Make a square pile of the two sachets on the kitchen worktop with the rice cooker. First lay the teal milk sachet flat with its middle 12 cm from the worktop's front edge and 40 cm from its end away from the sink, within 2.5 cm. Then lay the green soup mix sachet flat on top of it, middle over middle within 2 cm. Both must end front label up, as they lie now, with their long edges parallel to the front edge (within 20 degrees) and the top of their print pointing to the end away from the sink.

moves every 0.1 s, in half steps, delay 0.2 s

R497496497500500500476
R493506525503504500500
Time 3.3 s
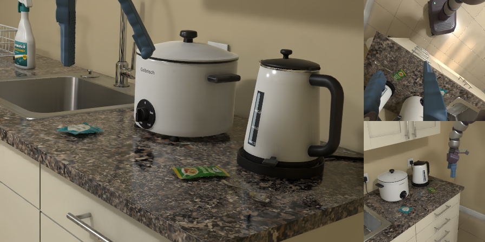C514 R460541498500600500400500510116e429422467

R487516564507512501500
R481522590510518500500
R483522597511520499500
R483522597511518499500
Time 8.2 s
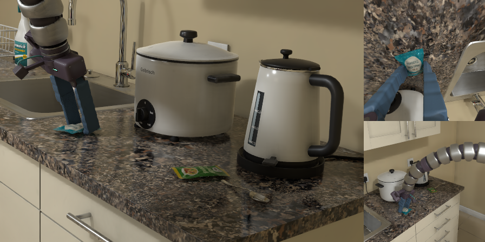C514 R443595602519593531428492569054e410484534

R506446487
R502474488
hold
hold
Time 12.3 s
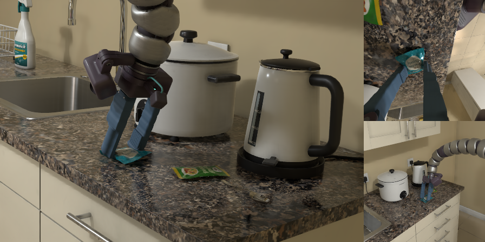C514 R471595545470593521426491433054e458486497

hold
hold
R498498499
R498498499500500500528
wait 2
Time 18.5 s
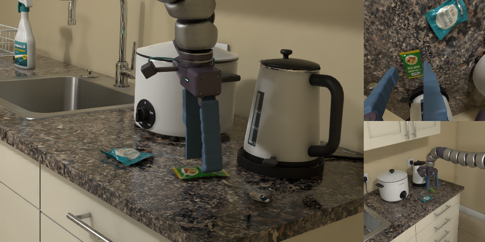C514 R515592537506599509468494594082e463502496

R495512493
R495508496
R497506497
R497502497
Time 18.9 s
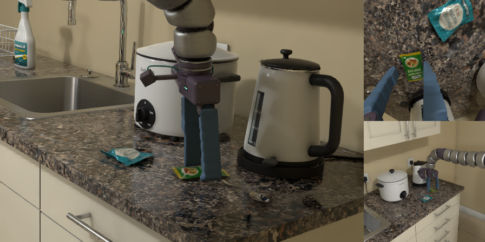C514 R514596537506599509467494594082e463503496

hold
hold
R497496497
R497492497
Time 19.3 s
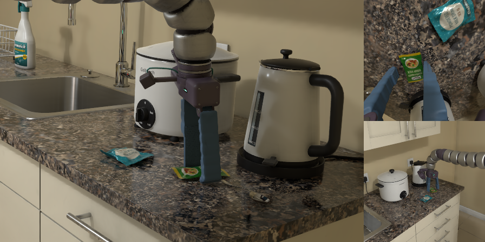C514 R514597537506599509467494594082e463504496

hold
R497492497
hold
hold
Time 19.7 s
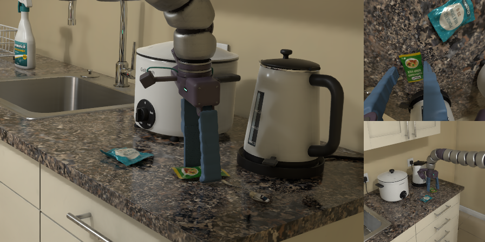C514 R514596536506599509467494594082e463502496

R498496499501500498472
hold
hold
hold
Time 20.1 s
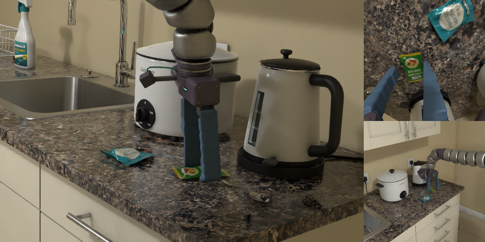C514 R514596537506599509467494594075e463500496

hold
R497498497
R497502497
R497502497
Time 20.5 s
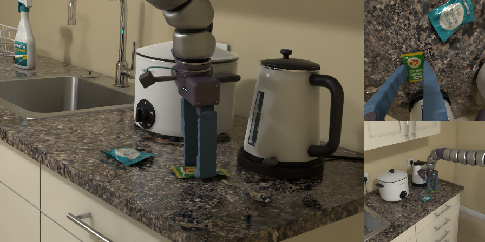C514 R514596537507599509467494594054e463500496

hold
hold
R497500497500500500490
hold
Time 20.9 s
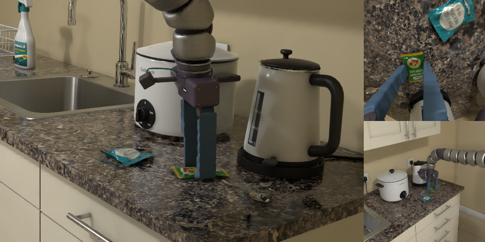C514 R514597537506599509467494594054e463501496

hold
hold
R497492497500500500497
R497478497
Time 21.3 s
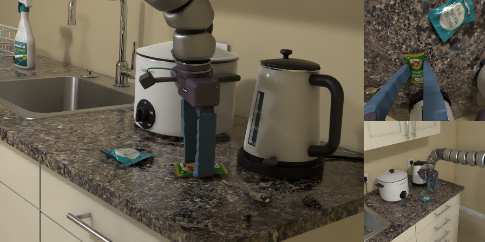C514 R514597537506599509467494594045e463501496

R494458501
R486442501
R486446501
R490470500
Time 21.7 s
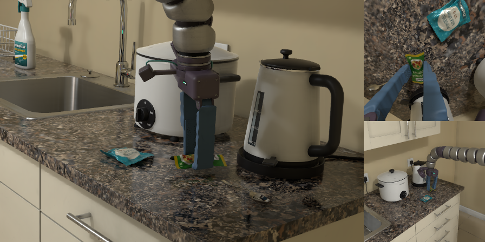C514 R514591537507599509467493594042e463496496

hold
hold
hold
hold
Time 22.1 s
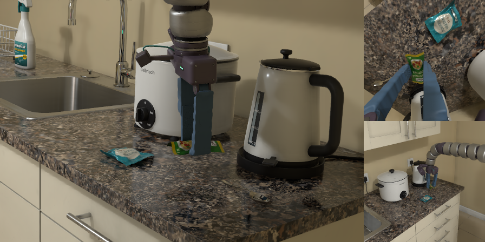C514 R512587537506599509467494594042e462489497

R486486504500514500500
R477478509500530500500
R467476515500536500500
R467482515498536499500
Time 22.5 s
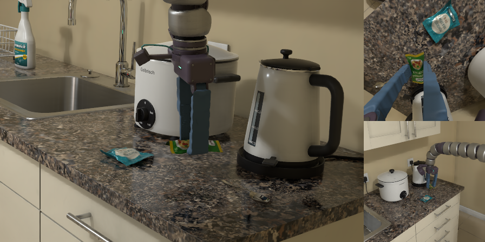C514 R511585538507599509474493596042e461488497

R469486513498536499500
R467492512499536502500
R470490514500534500500
R468490517498534499500
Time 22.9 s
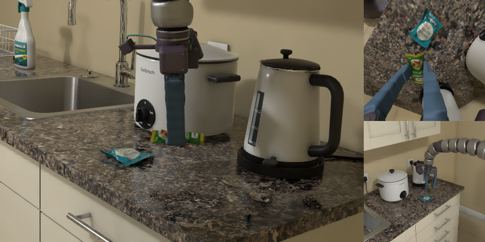C514 R504583541509599506502493600042e455480502

R466492516498534499500
R467494515500534500500
R466496513499536502500
R466498513497536500500
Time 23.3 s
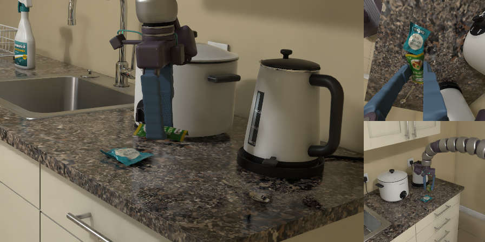C514 R497582545511599504527493596042e449477507

R466502516498536499500
R467502515500534500500
R469504513500534500500
R470506514500534500500
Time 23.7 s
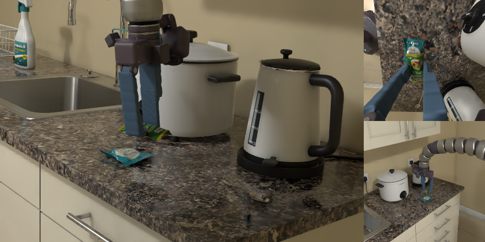C514 R490583549511599500556494583042e442477513

R471514513498536499500
R478520508498534499500
R486526504500520500500
R496528499501506498500
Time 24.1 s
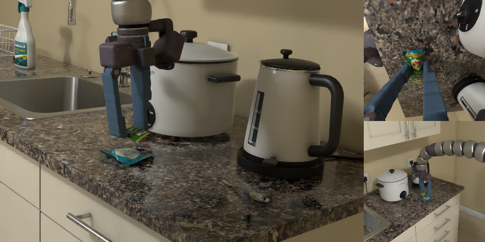C514 R484586552510599497575494565042e438482518

R497524497
R497514497
R498504499
hold
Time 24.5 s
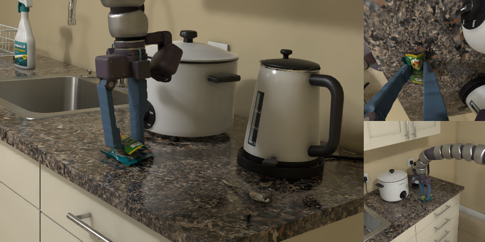C514 R484592552511599497577494563042e438485518

hold
R498496499500500500540
hold
hold
hold
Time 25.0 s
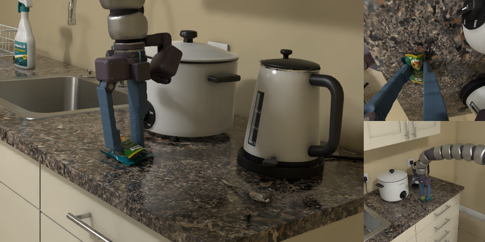C514 R484593552511599497577494563050e438486518

hold
hold
hold
R505490504
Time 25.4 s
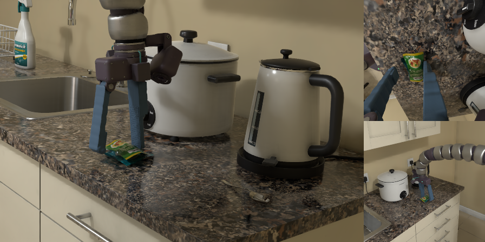C514 R484593553511599497577494563082e438486518

R509482508
R509466508
R502448501500498500500
R495428496495488496500
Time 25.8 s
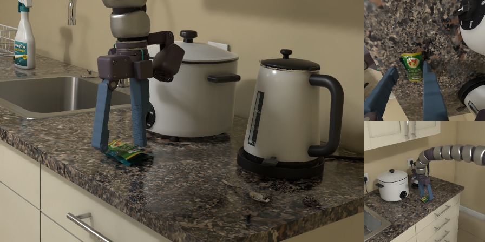C514 R485591554511599497577494563082e438487519

R489418488491478492500
R478424477488472490500
R468426469487472487500
R461436463489474488500
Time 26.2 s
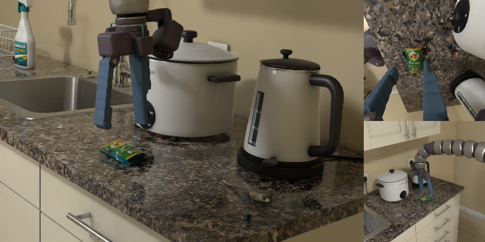C514 R485578553514599495571493570082e436475518

R453444456488474490500
R450456451488474490500
R448464453489474491500
R464474462491484495500
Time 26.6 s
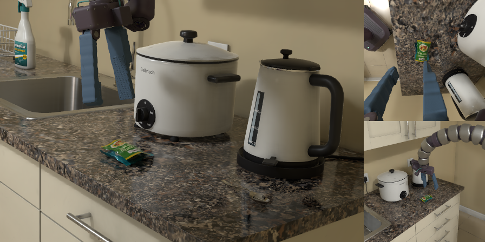C514 R477564546526596493554492584082e425454513

R486490486494496501500
hold
R497500497
hold
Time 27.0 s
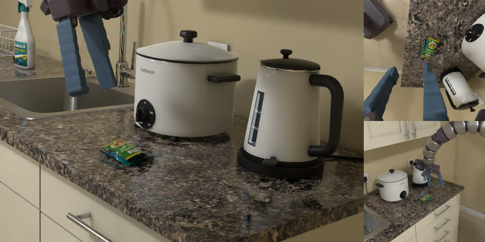C514 R470559540533594493542492591082e417446510

hold
hold
R495496496
hold
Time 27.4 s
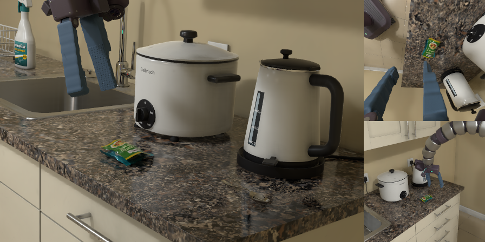C514 R470560540532594491542494590082e418446510

hold
hold
hold
hold
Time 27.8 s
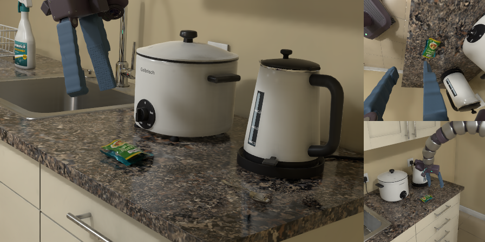C514 R469560540532594491542494590082e417446510

hold
hold
hold
hold
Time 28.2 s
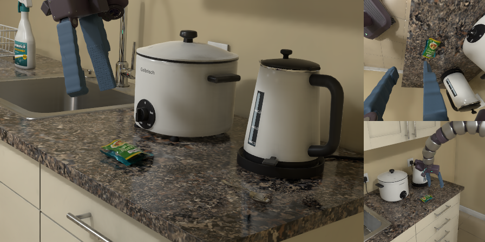C514 R469560540532594491542494590082e417446510

hold
hold
hold
hold
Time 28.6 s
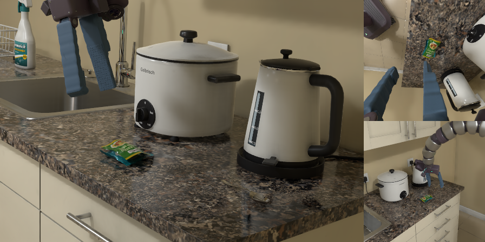C514 R469560540532594491542494590082e417446510

done
